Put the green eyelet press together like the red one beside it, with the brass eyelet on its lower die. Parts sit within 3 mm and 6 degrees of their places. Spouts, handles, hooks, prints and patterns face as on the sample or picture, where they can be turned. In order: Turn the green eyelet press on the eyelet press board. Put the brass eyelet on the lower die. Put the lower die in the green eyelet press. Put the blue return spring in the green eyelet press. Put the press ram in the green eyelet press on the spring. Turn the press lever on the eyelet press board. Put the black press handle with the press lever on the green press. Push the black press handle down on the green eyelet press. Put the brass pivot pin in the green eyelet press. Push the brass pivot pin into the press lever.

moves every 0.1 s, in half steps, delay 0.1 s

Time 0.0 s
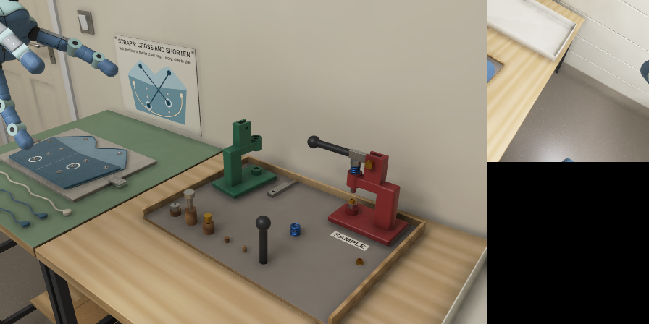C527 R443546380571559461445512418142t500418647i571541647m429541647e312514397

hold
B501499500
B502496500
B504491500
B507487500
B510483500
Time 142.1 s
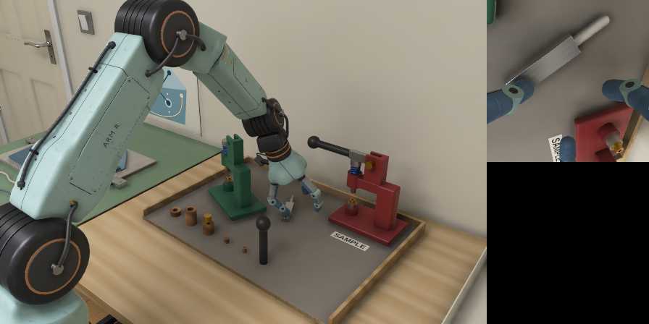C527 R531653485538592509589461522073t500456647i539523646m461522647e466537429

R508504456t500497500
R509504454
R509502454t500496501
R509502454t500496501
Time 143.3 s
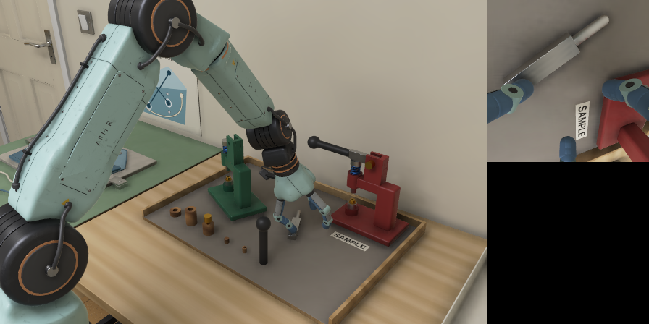C527 R534651467538592509589461522074t500454647i539523646m461522647e466531421

R494428534485476501500t500501500i490494487m510494487
R492424544477458504500i491495492m509495491
R492426544469442508500t500506499i498499500m502499500
R494436538468432512500t500522495i486492493m514492494
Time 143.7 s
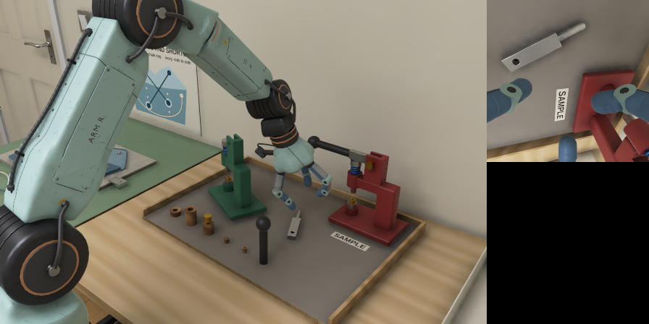C527 R533637473535593506584465542056t500454647i527515633m473516633e461528419

R494450532472428513500t500507494i496498499m504498499
R497462525479426516500t500505492i498499500
R497470518485426518500t500505490
R499474515489426519500t500510492i501500501m500500501
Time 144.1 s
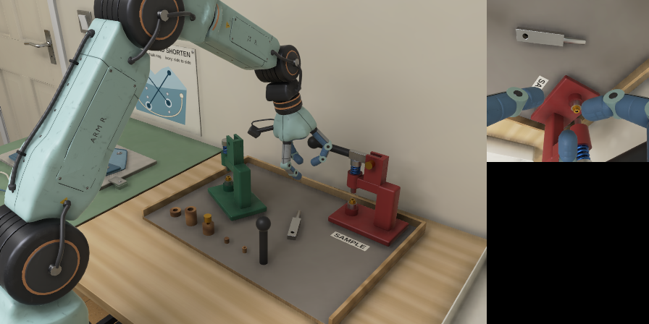C527 R532624481522597502546487588039t500466639i521512632m479512632e463530421

R501476515489426517500t500512494i485491490m515491491
R501478515491428518500t500494502i501500500m500500501
R500480513491434518500t500500499
R498484510493446514500t500499499m492505504
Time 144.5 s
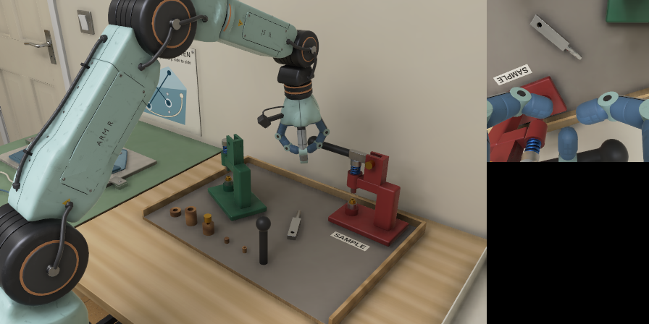C527 R531619484509600503500497600021t500475633i514508628m486508628e467533423

R499488508495462509500
R500494504497480503500
R500498500499494502500
hold
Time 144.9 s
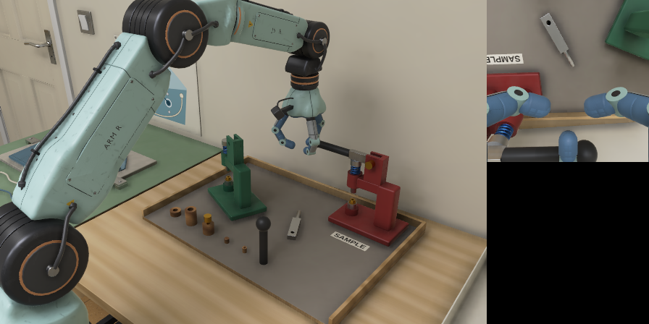C527 R531617485501600500471500596034t500474632i522512632m479513632e470537426

hold
R486502486
R469500469
R452498450
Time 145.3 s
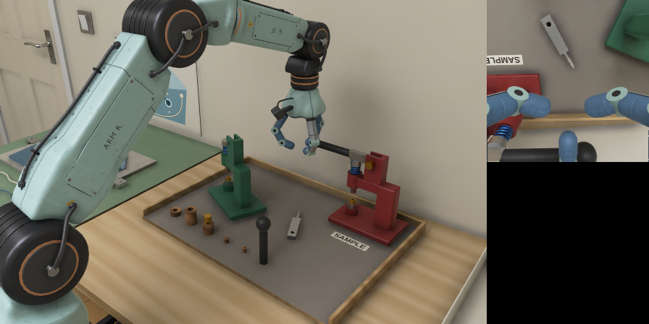C527 R530617484500600500471500596034t500474632i522512632m478513632e469536425

R444502443
R458520459
R481540482
R509564510497502501500
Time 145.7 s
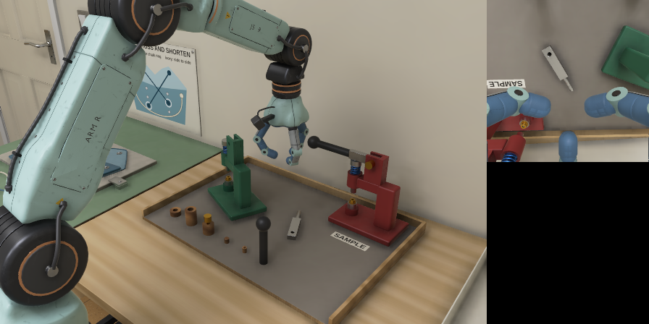C527 R519618474501600501471499596034t500474632i522512632m478513632e461526417

R526578527
R532586533
R532584535
R531582533
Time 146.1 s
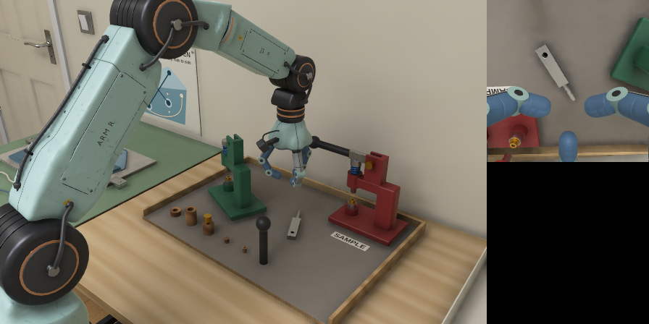C527 R523634478500600499472501596034t500474632i522512632m478513632e468534424

R529574530
R523560524
R515542516
R507520509
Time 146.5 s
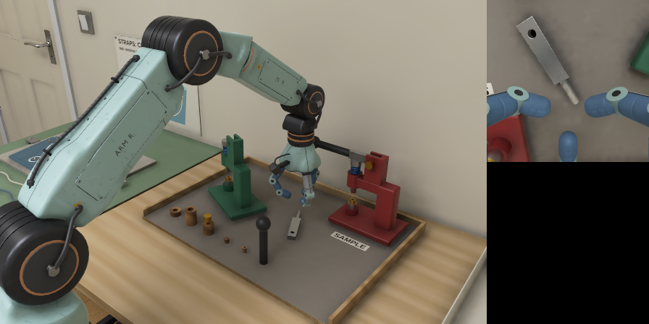C527 R530650485500600499472501596034t500474632i522512632m478513632e475546431

R501506503
hold
hold
R501520496503502499500
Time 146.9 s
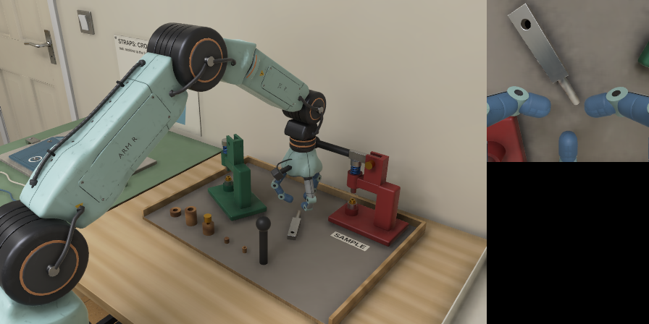C527 R530653486500600500472500596034t500474632i522512632m478513632e476548432

R504540495
R504544495500502500500
R503536499
R501522498
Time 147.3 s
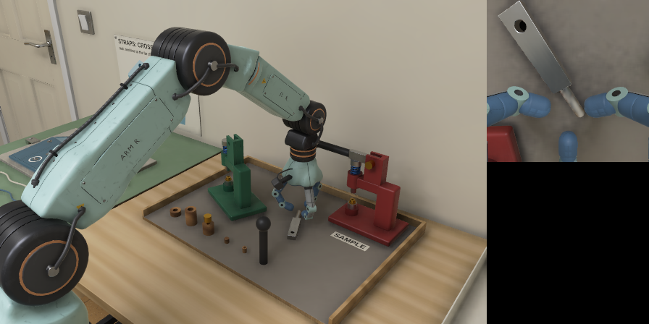C527 R531659485500600500473500596034t500474632i522512632m478513632e478551433

hold
R500500500
hold
hold
R500504500
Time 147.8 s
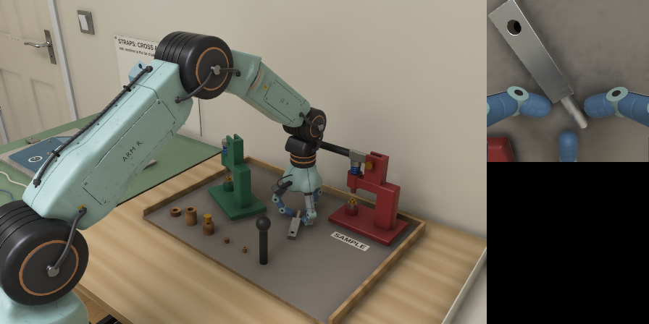C527 R531662485500600500473500596034t500474632i522512632m478513632e479552434

R499508502
R497510501
R498508499
R500500500
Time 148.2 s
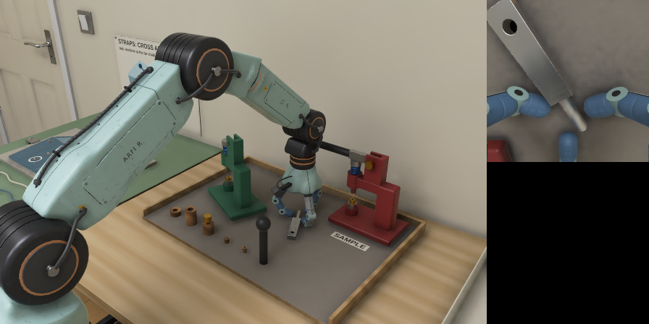C527 R531663485501600500473500596034t500474632i522512632m478513632e479553434

hold
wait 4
Rt500506500i496498500m504498500
hold
Ri496498500m504497500
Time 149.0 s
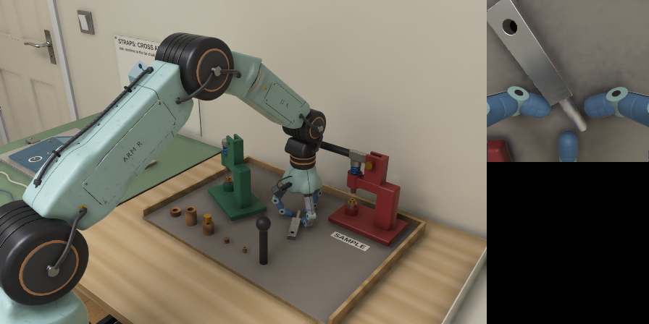C527 R531663485500600500473500596033t500475632i522512632m479513632e479553434

Rt500503500i496498500m504497500
Rt500502500i496498500m504497500
R500502500t500503500i496498500m504498500
Rt500503500i496498500m504498500
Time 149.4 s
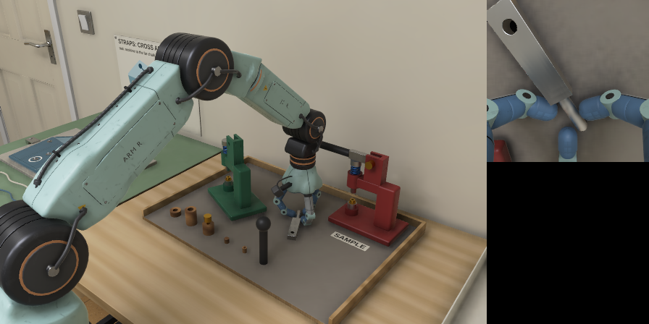C527 R531663485500600500473500596022t500481632i517510632m484509632e479553434

Rt500504500i496498500m504498500
Rt500504500i498499500m504498500
Rt500504500i501500500m504498500
Rt500504500m504498500
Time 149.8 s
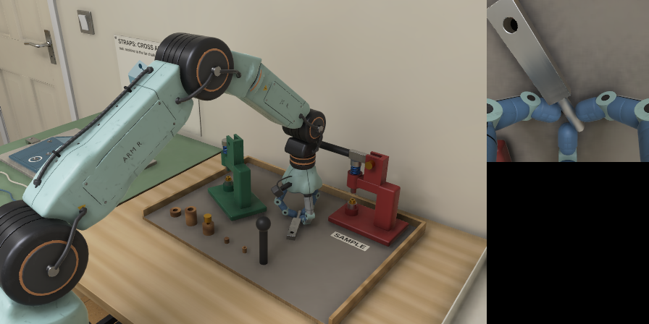C527 R531663485500600500473500596014t500486632i514508633m488507633e479553434

Rt500504500m505498500
Rt500504500m505498500
Rt500499500m505497500
Rm505497500
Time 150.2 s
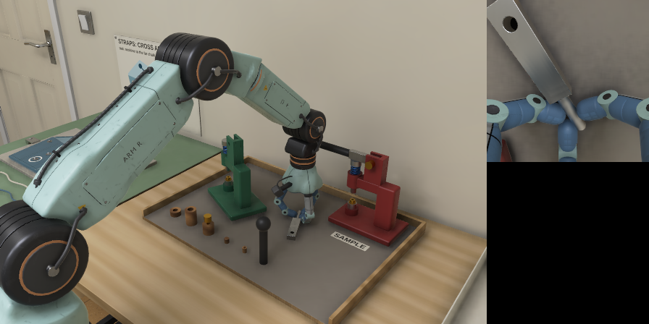C527 R531663485500600500473500596010t500490632i516508633m491505633e479553434

Rt500501500m501500499
R499502497t500504499i496498498m503499497
Rt500504498i495498497m503499496
Rt500503498
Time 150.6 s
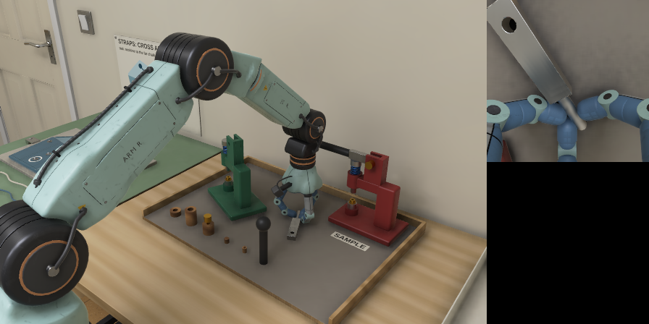C527 R531663485500600500473500596007t500491632i516509632m493503631e479553434

Ri495498498m504499498
hold
R500502500
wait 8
R501490498504500500500
R500480496510500497500
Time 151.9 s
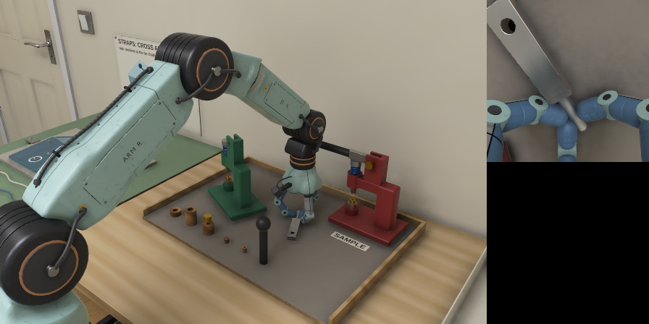C527 R531663485500600502473499596006t500491632i515509632m494503632e479552434

R498470493510500497500
R497464490510500497500m503499498
R497460484510500497500
R495458479507500498500
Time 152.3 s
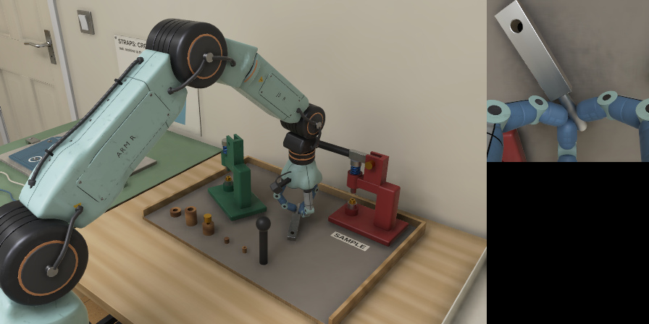C527 R530657483503600508473493596006t500491632i515509633m494503631e477546430

R493456474506500500500
R490458469507500498500
R492464465514500497500
R491470467520500497500
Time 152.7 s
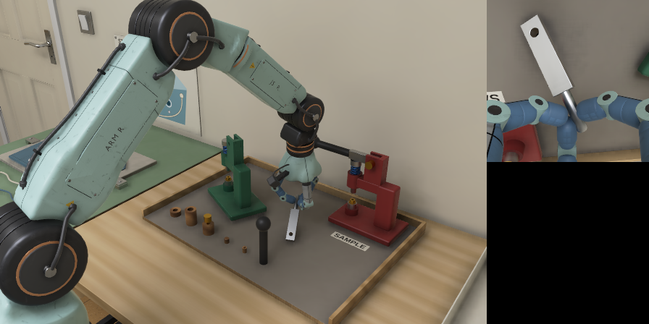C527 R529647476504599517473485595006t500491632i515509633m493503632e471535421

R492478469523500496500
R493486474524500494500
R495490474526500493500
R496492477524500494500
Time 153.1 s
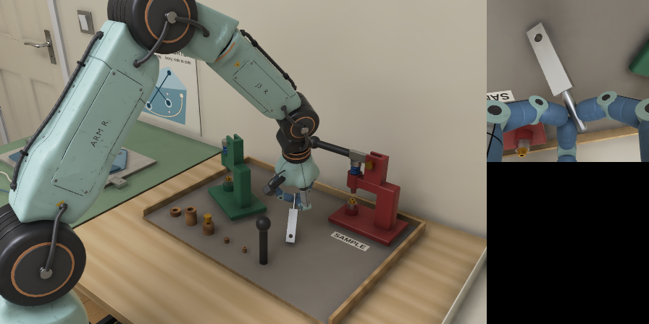C527 R527643471508594532472471592006t500491632i515508632m493503632e468529415

R497496484514500497500
hold
hold
R500500500500500500500
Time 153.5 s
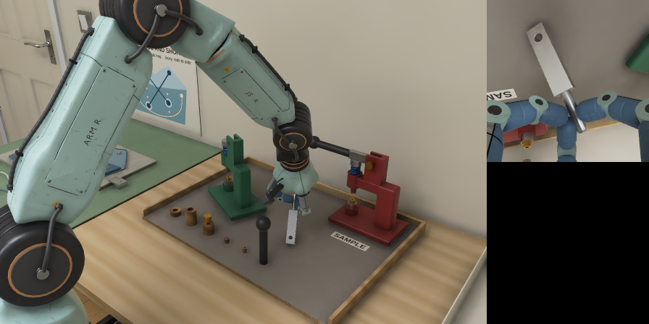C527 R527642469510591540471464589006t500491632i515509632m493503632e466526411

hold
R498498493503500499500
R495498479510500497500
R493496467511500498500t500501499i498498498m502500499
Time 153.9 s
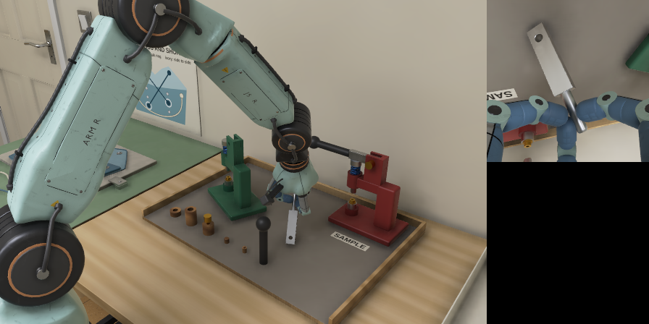C527 R526642467511589543471461588006t500491632i514509632m493503632e465525410

R492498465510500497500
R491500467505498498500t500501500
R492500469i498498499
R495502474
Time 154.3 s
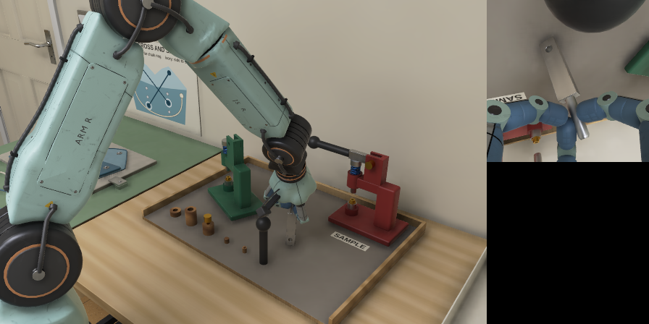C527 R525641461512587547470458585006t500491632i515509632m493503632e464523407

R493502478t500501499
R496500483
R499500491
hold
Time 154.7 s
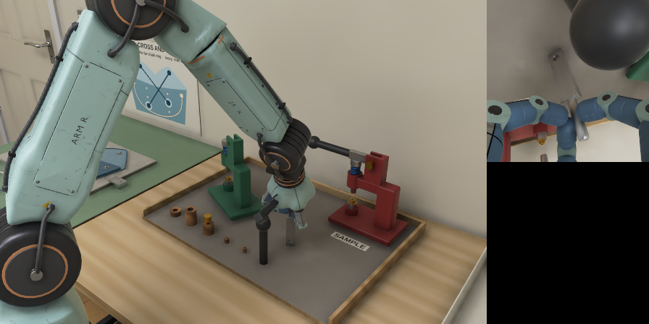C527 R524641456512587547470458585006t500491632i515508632m493503632e463522405

hold
hold
hold
hold
hold
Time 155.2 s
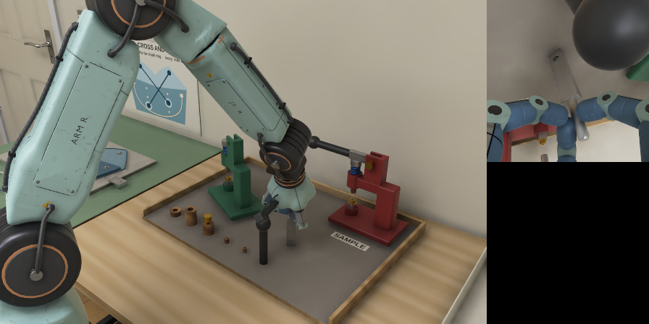C527 R524641456512587547470458586006t500491632i515508632m493503632e463522405

hold
Rt500499500i498499499m501500500
Rt500492501i503502500m494505501
Rt500484501i508505500m486509501
Rt500482502i510506501m483511501
Rt500487501
